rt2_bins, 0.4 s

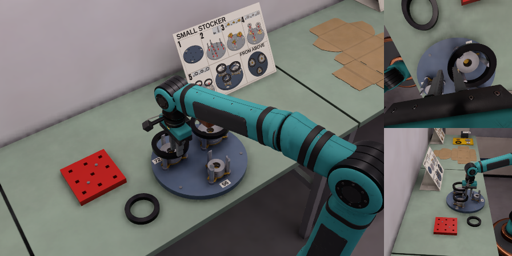R 471 273 933, 0 0 -100, 93 36 0, 23. Camera -428 429 1899, 70 -16 -69, -24 -97 -2

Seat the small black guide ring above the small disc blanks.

0 59 186 127 128 128 128 167
